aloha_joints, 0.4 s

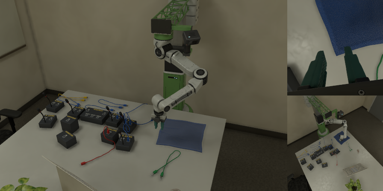R joints -64 78 111 101 -76 -75 -40, 718 78 121, -6 0 -100, 3 100 0, 34. Torso joints 487. Base. Camera 2215 506 1314, -81 -29 -51, -32 95 -3
[-1.112, 1.370, 1.934, 1.769, -1.334, -1.312, -0.691, 0.36, 0.487, 0.000, 0.000, 0.000]

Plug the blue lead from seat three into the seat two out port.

[-0.955, 1.266, 2.028, 1.653, -1.601, -1.552, -0.755, 0.36, 0.487, 0.000, 0.000, 0.000]
